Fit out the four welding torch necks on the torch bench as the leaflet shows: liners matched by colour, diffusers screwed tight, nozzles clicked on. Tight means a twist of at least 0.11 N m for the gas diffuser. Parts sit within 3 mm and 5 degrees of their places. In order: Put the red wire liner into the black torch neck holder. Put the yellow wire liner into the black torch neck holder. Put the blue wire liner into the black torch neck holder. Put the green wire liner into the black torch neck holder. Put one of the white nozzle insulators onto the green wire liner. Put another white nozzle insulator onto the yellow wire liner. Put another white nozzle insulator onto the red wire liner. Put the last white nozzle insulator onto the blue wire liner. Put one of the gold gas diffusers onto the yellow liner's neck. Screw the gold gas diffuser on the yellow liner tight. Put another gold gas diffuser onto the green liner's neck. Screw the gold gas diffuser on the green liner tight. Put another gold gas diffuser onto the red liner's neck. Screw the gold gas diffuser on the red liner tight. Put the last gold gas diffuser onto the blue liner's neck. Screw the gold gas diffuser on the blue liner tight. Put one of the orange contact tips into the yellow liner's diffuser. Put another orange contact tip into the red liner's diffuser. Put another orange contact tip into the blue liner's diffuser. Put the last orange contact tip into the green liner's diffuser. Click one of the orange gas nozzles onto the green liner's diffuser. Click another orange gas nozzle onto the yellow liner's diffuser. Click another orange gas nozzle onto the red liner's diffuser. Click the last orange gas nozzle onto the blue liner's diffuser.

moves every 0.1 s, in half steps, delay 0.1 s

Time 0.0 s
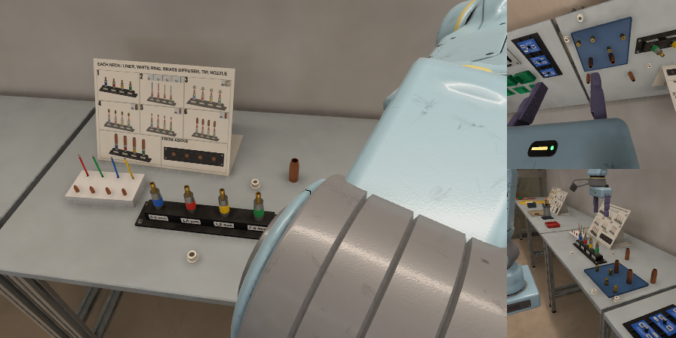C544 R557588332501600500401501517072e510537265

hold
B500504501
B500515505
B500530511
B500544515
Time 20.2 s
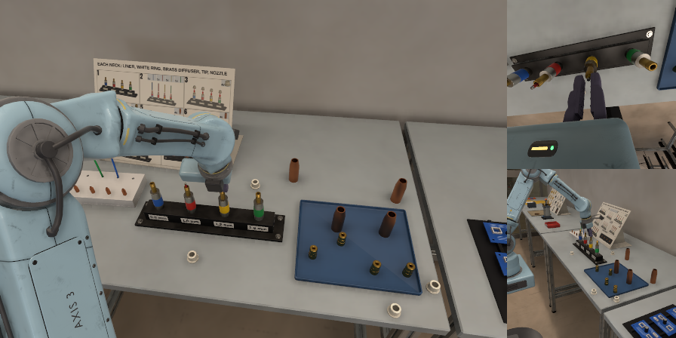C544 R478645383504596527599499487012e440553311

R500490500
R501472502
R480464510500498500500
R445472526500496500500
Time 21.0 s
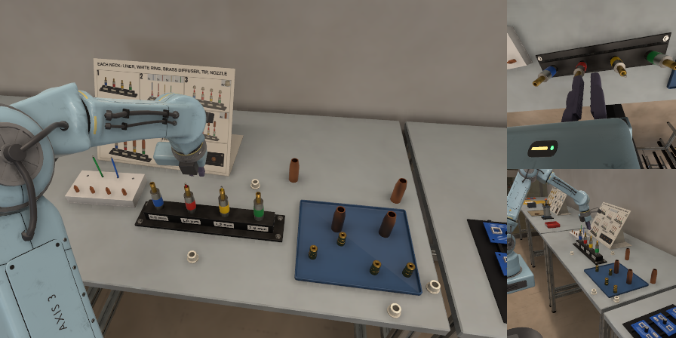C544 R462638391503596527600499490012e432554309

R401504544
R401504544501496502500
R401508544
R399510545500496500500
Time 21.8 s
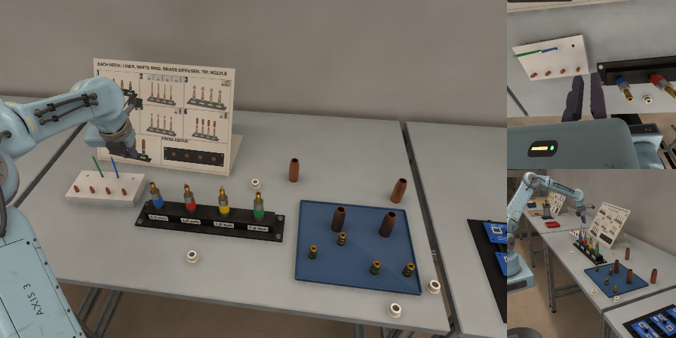C544 R418641410502596527600499495012e411570318

R425520534503496501500
R445520524
R473514513500498500500
hold
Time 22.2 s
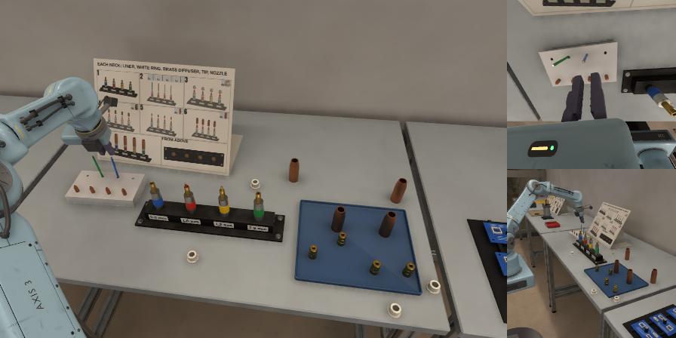C544 R401645417501596528600500497012e405581323

R499502503
hold
hold
R501510504497500503500
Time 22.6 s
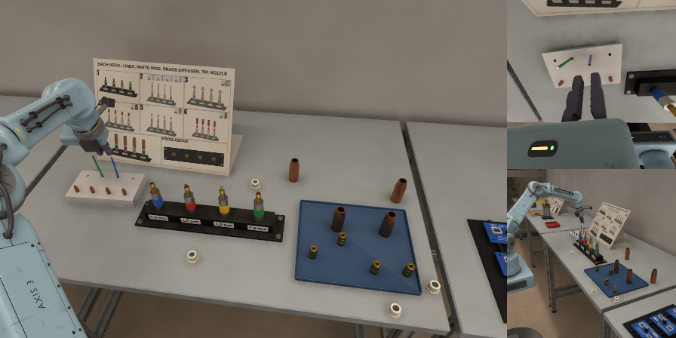C544 R400646418501596527600500497012e404582324

R503520510495500506500
R504530513494500508500
R502530512495500506500
R499526509497500503500
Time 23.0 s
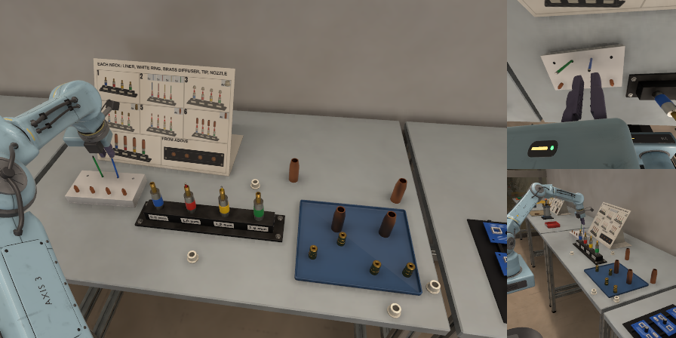C544 R400650420497597525600504497012e406585327

R497518505
R498508501
hold
hold
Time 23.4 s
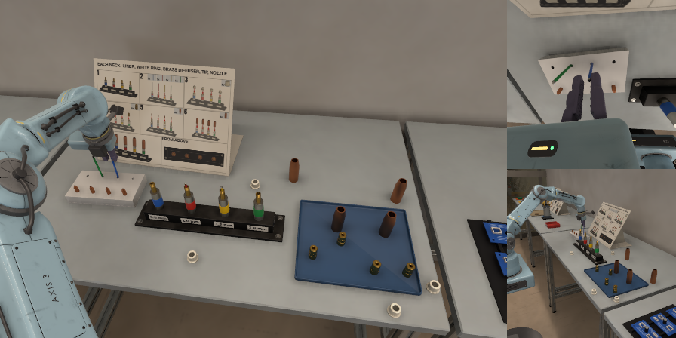C544 R400654421496597523600505497012e407588330

R500500500500500500488
hold
hold
hold
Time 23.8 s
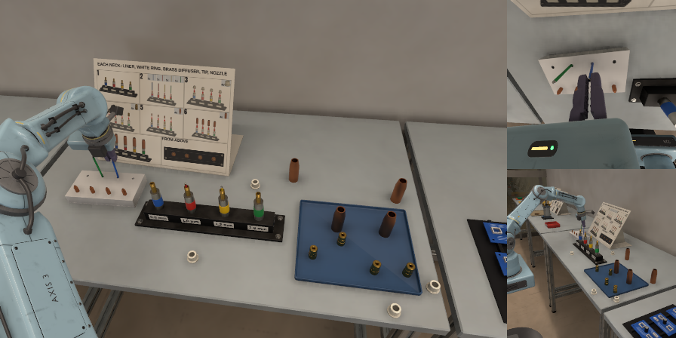C544 R400654421496597523600505497004e406588330

hold
hold
R503482501
R504462501
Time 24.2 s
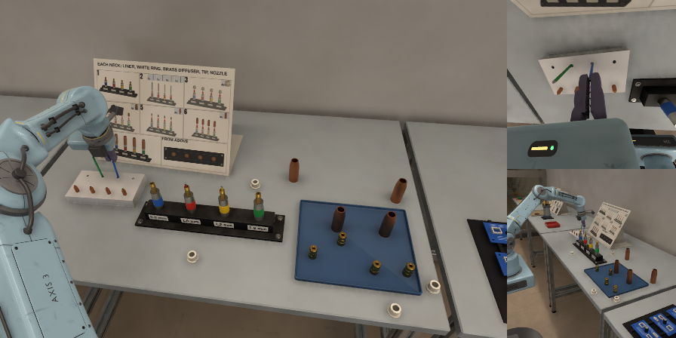C544 R400653421496597523600505497003e406588330

R509446495502500499500
R517442488
R536438468501500497500
R556436451501502497500
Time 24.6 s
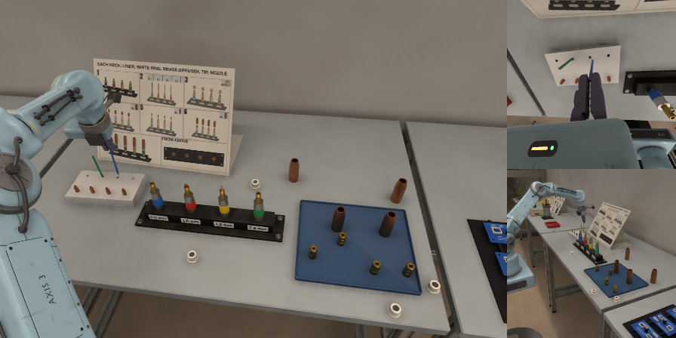C544 R403642419496597524600505497003e408582327

R567436439501502497500
R569444438501502497500
R572448437
R572450435501500496500
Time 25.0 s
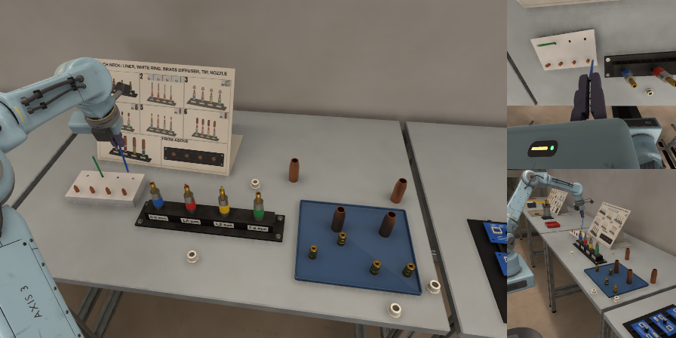C544 R420627404498597526600503496003e415563312

R570458438501500496500
R565466441501502497500
R552480454501502497500
R535496470
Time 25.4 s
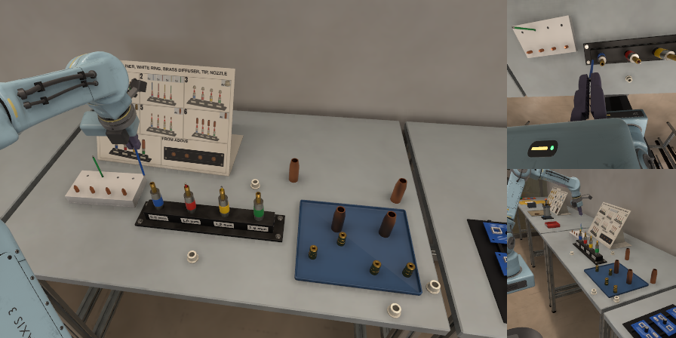C544 R432620393500596527600501496003e420554302

R516502484
R505502494
hold
hold
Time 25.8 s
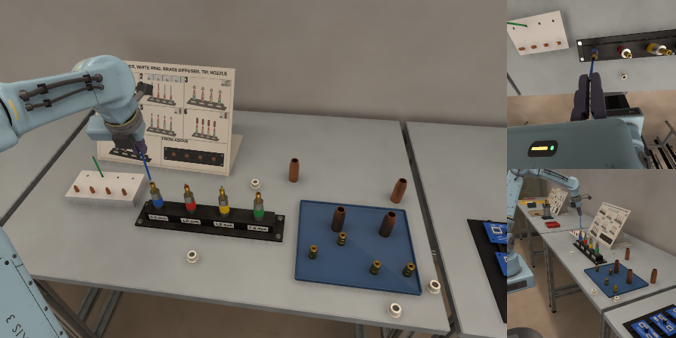C544 R435621390501596527600500496003e423551299

R501504502
R501510502
R500516500
R500518500
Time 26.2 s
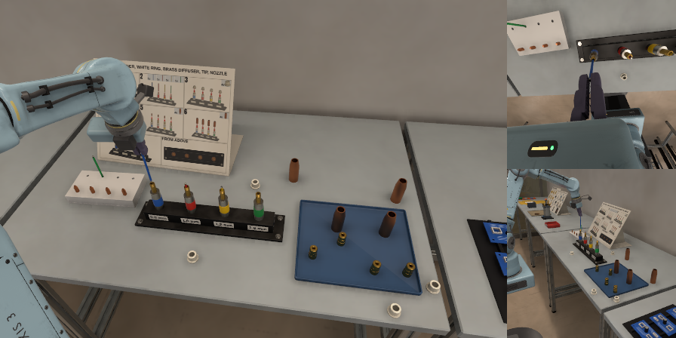C544 R435622390501596527600500496003e422551299

R500530500499500498500e501504508
R500542500
R500552500
R502558499
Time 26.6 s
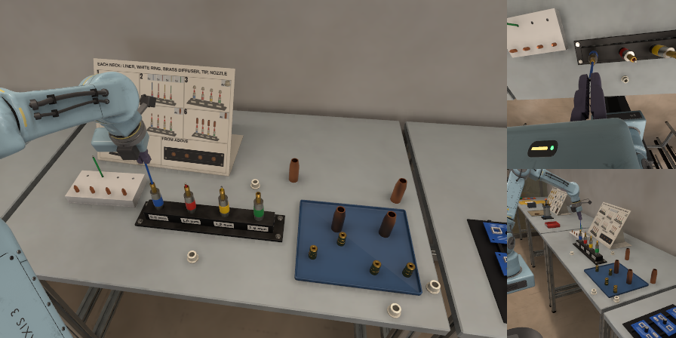C544 R435630390502596527600500496003e422552301

R502560499
R499556498
R500544500
R502530499
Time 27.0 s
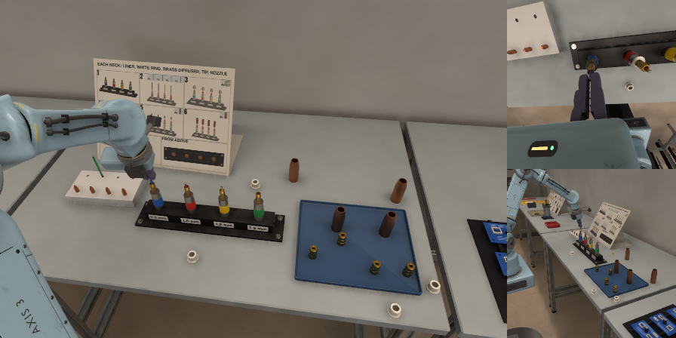C544 R435642390502596527600500496003e420556305

R502516499
hold
hold
R500500500500502500514
R500500500500502500506
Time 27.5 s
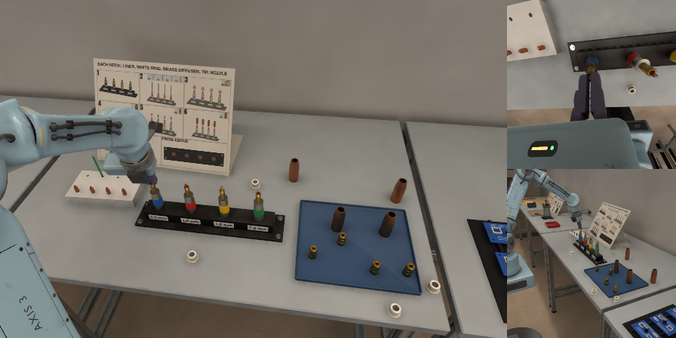C544 R435645390501596527600500496003e420557307

R500500500500500500500
hold
R500498500
R502484499
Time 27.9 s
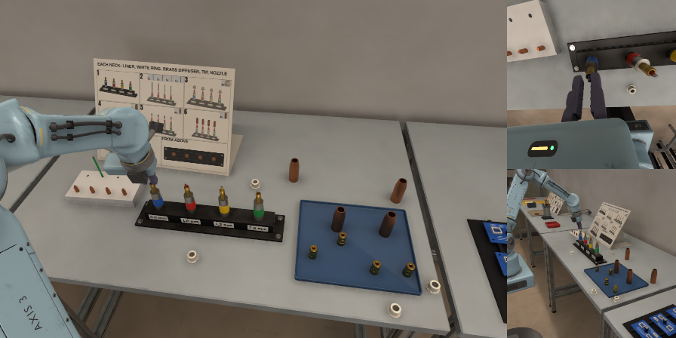C544 R435645390501596527600500495012e420557307

R499468503
R473466519500498500500
R443474537500496500500
R423488548500496500500
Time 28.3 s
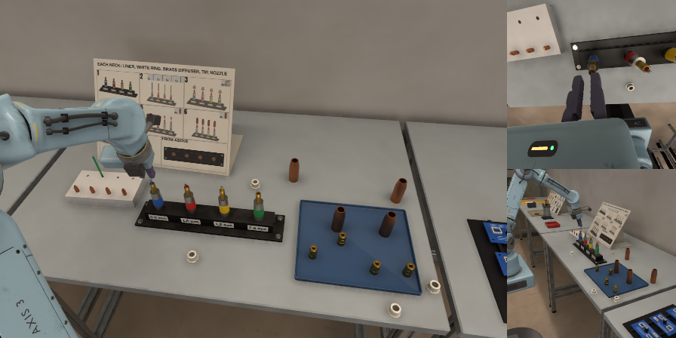C544 R433639392501596527600500496012e419556306

R416496552500496500500
R411506556500496500500
R413510555500496500500
R416512552503496501500
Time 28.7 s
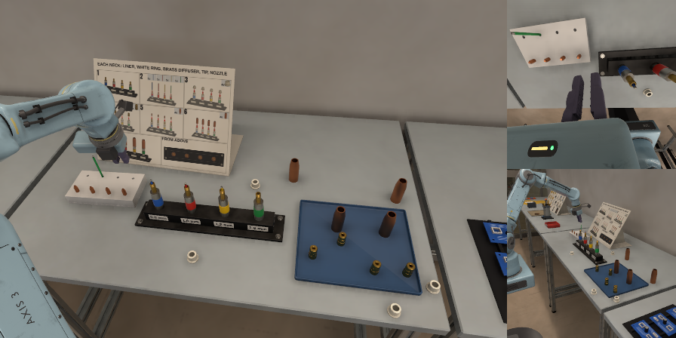C544 R415638403501596527600500499012e411565312

R418516551503496501500
R421520548
R429524546500496500500
R448524533
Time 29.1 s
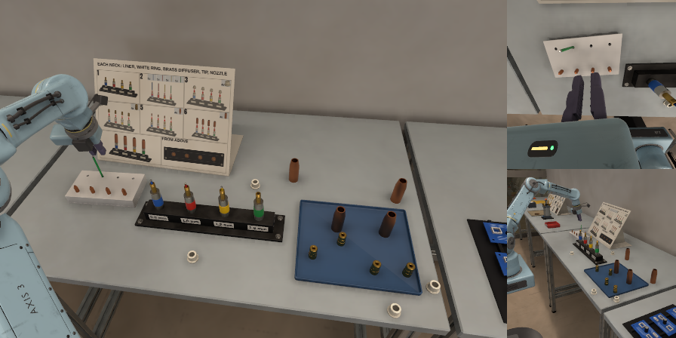C544 R397641414500596527600500501012e404578320

R469522520
R488512508
hold
hold
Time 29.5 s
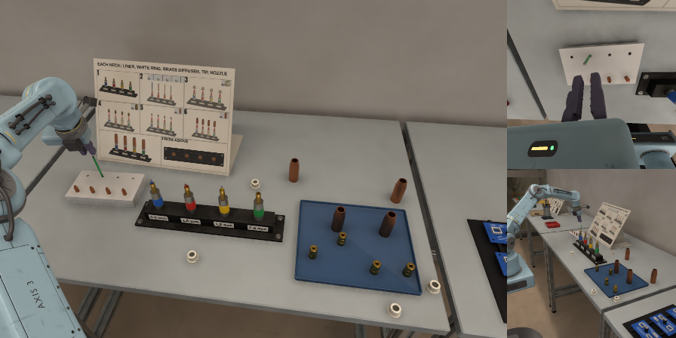C544 R389646419500596527600500503012e401587325

R497510505497498499500
R495520512494498495500
R494528514494500495500
R494530513494500495500
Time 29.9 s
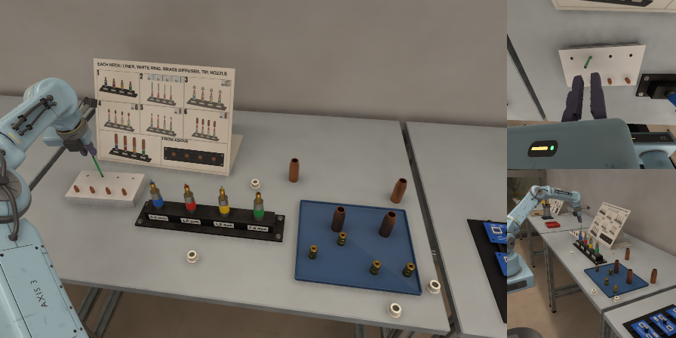C544 R389648420501597525600498503012e402590328

R494526508
R495520506
R498508501
hold
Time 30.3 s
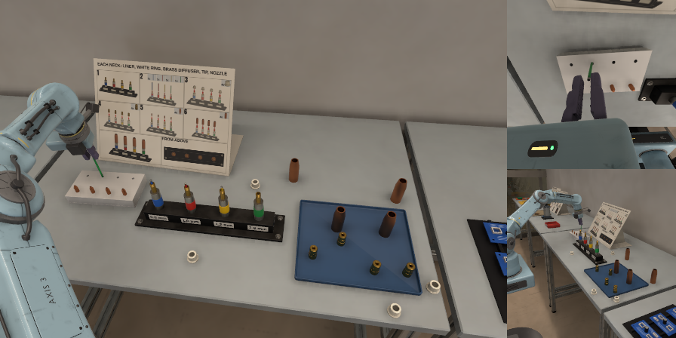C544 R387653422503597523600496503012e401596331

hold
R498498501500500500488
hold
hold
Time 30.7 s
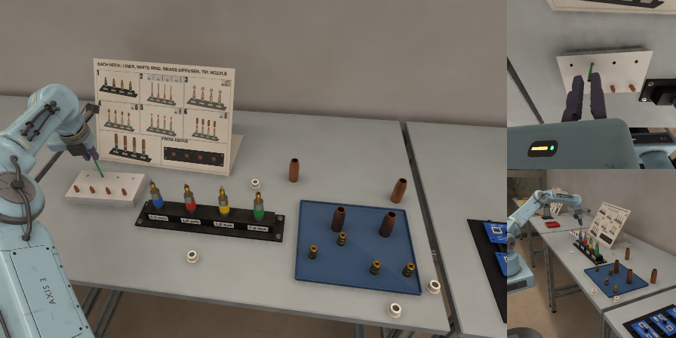C544 R387654422503597523600496504011e401596331

hold
hold
hold
R500482500
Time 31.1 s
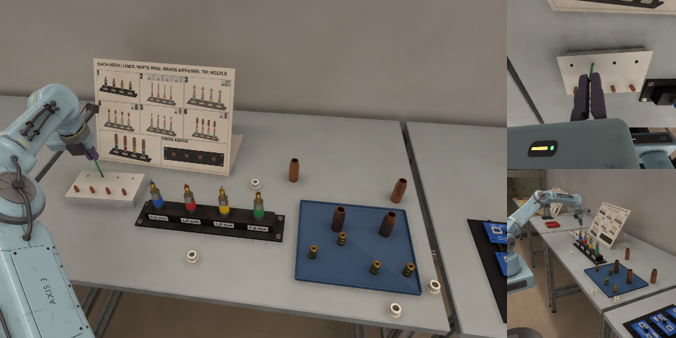C544 R387654423503597523600496503003e401596331

R503462501
R512450498500502500500
R527450492
R556450478502504499500
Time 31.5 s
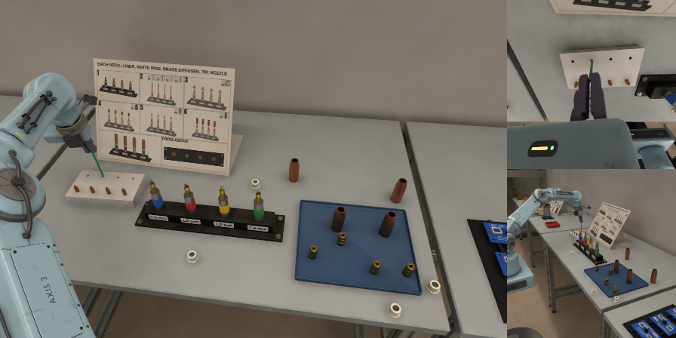C544 R389646422503597523600496503003e403594331

R580454468503506501500
R591458463501506502500
R592464465500504500500
R593466464500504500500
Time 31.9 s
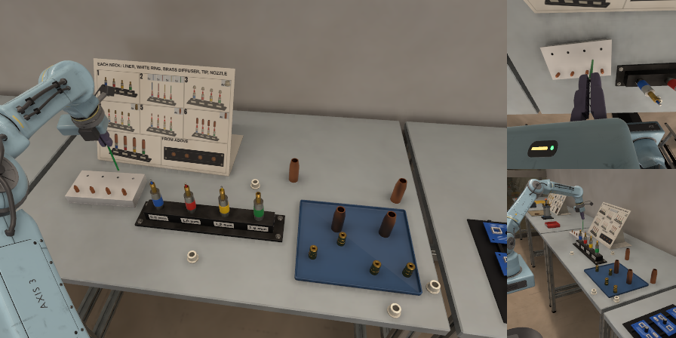C544 R406636415503597524600497499003e407579323

R595466463500506500500
R596468465
R593470464500504500500
R595470463
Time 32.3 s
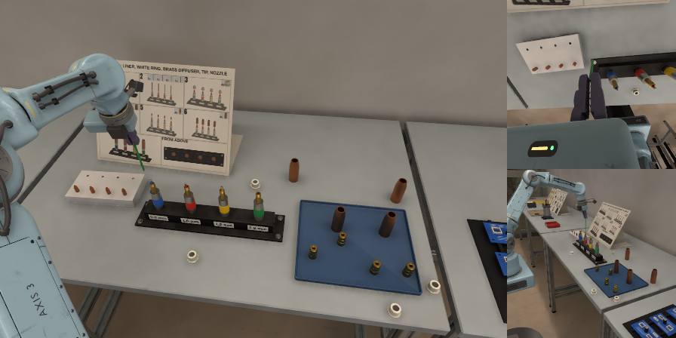C544 R427629408503597524600498496003e415566316

R597470463502504499500
R597472463503506501500
R597474463
R599476462500504500500
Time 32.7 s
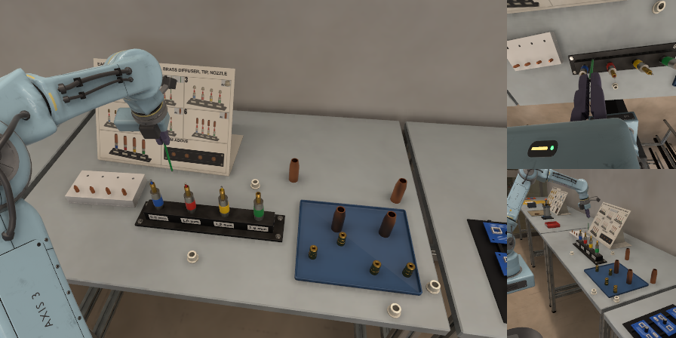C544 R451622398503597526600499493003e428555309

R597478463500506500500
R597478463
R598480465500504500500
R599486462500506500500
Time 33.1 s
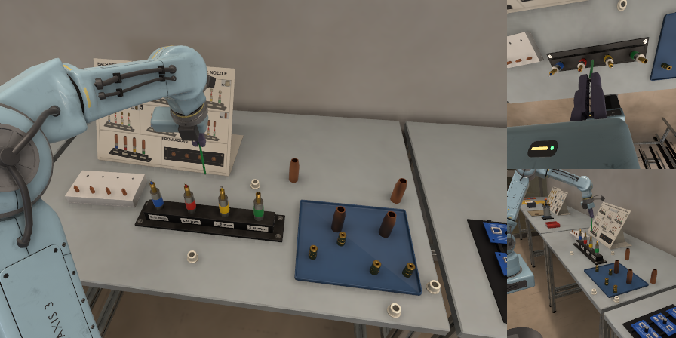C544 R470618391504596526599499490003e435551306

R597492463503506501500
R595500463503504501500
R586510468500504500500
R562518476500504500500
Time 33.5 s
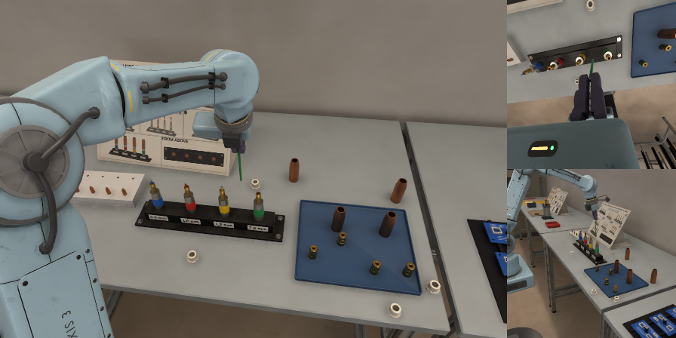C544 R491617383504596527599500486003e445548303

R538522486500504500500
R517514493
R506506498
hold
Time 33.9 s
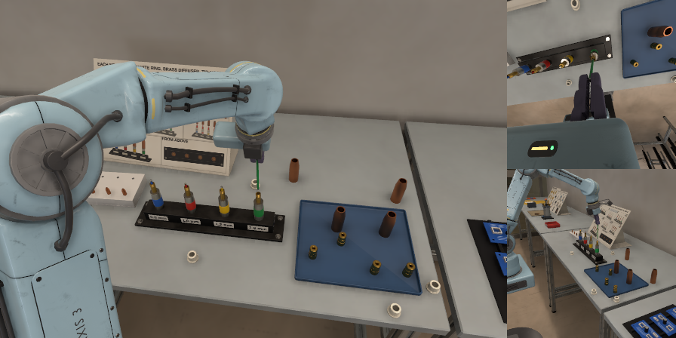C544 R498620380505596527599500484003e448548305

hold
R500506500
R500512500
R500516500
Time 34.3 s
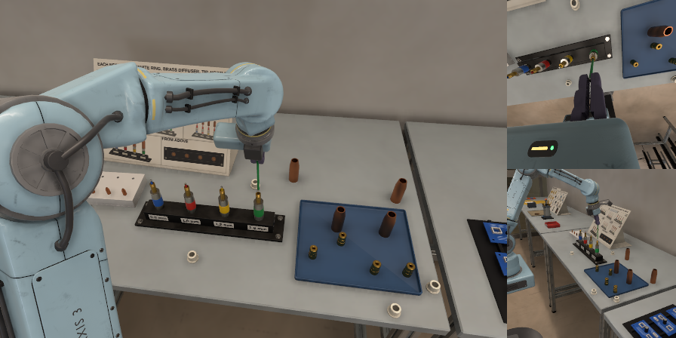C544 R498621380505596527599500484003e449548305

R500520500
R500530500
R500542500
R500552500
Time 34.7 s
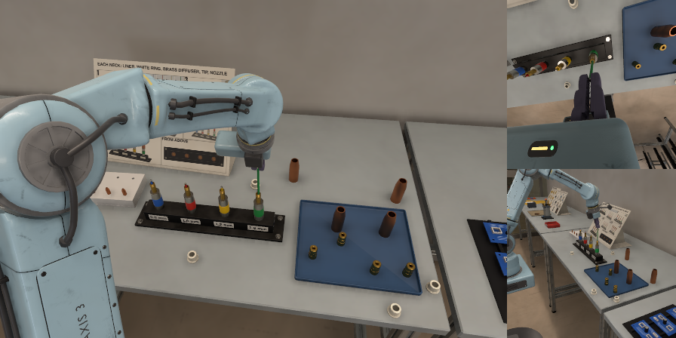C544 R498627380505596527599500484003e449549307

R499558498
R500562500e510512520
R500556500
R501544497
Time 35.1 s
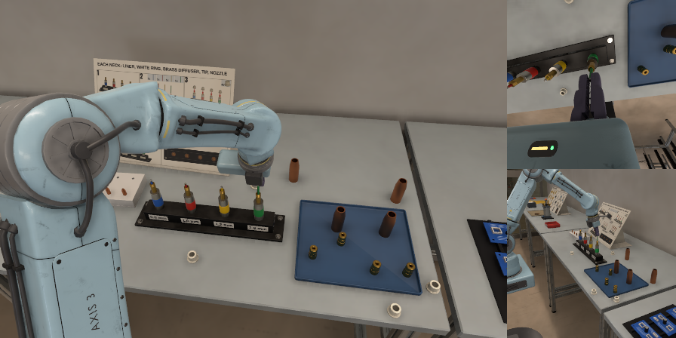C544 R498640380505596527599500484003e450552311

R499530498
R501514497
R502506499
hold
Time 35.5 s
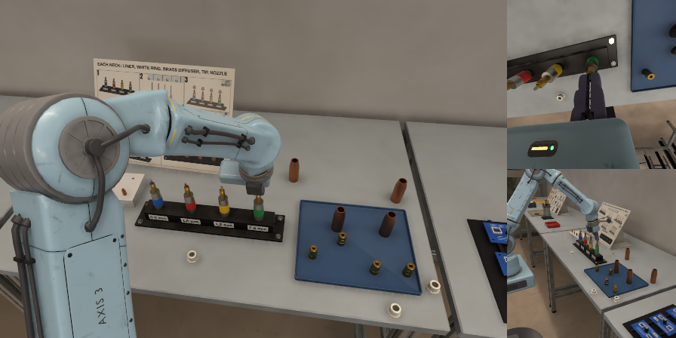C544 R498645380504596527599500484003e451554314

hold
R500500500
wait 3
R500500500500500500514
R500500500500500500506
hold
R500500500
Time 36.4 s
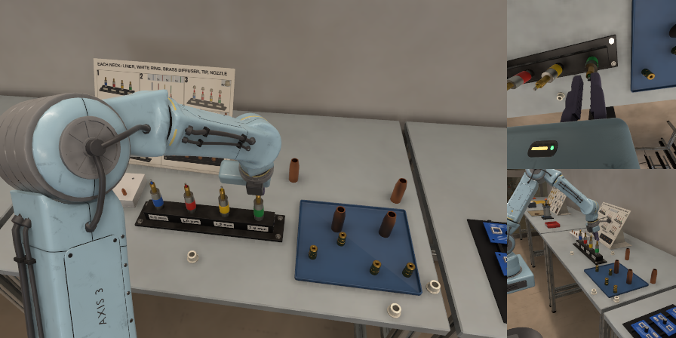C544 R498645380504596527599500484012e451554314

R502494499500500500521
R508478498
R521468487498500501500
R545480465494500500500
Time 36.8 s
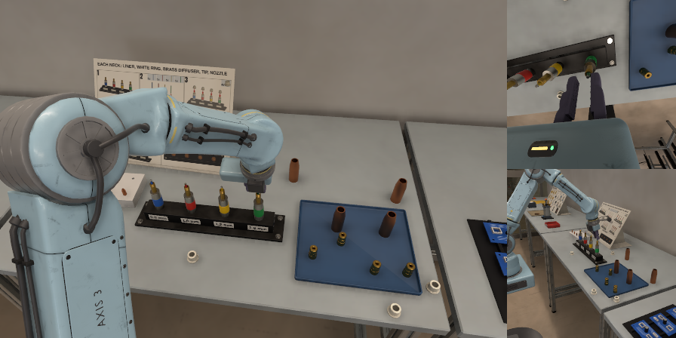C544 R499642380504596527599500484025e451553313

R569496447490500501500
R581510437490502503500
R584518433490502503500
R582522434492500501500
